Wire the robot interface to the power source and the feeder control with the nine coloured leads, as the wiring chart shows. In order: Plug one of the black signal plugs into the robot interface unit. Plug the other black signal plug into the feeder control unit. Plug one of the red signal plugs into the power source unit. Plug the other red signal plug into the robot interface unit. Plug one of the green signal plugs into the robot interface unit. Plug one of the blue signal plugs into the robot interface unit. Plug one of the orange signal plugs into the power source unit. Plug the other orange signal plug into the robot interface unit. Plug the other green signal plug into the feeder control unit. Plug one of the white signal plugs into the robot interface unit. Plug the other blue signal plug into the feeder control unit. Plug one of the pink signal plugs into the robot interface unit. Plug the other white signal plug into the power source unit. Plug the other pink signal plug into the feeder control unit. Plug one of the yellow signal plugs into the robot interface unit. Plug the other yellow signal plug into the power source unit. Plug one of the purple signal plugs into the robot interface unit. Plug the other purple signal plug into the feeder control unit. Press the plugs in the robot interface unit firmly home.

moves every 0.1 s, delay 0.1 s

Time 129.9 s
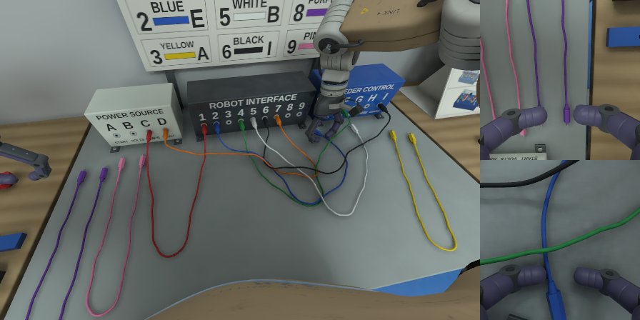C554 R565603349512597478411500454024t500479630i500520630e576516316 L404572294500600500402500482023t500520631i500481631e380494246

R506499504507491505500t500499500
R506498506509489506500
R504498506509488507500
R499499506508488506500
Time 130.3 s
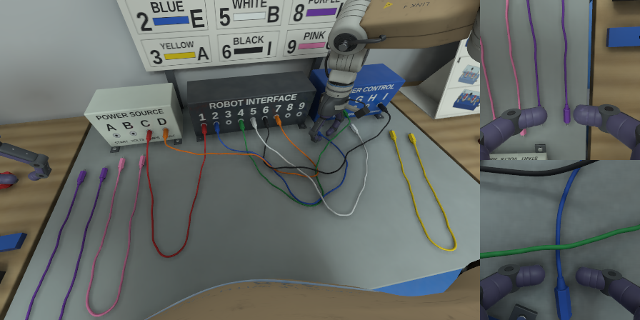C554 R567603351508599489418500443027t500478630i500522631e584514314 L404572294500600500402500482023t500520631i500481631e380494246

R494499506508489506500
R491499507507492505500
R491500507505495503500
R494500504502497501500
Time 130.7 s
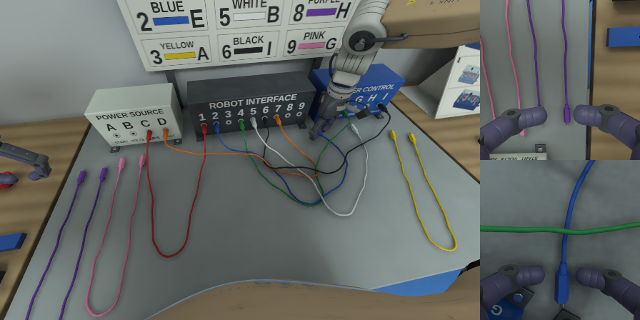C554 R564603355501600499426500433027t500478630i500522631e591513312 L404572294500600500402500482023t500520631i500481631e380494246

hold
hold
hold
Rt500506500i500495500
hold
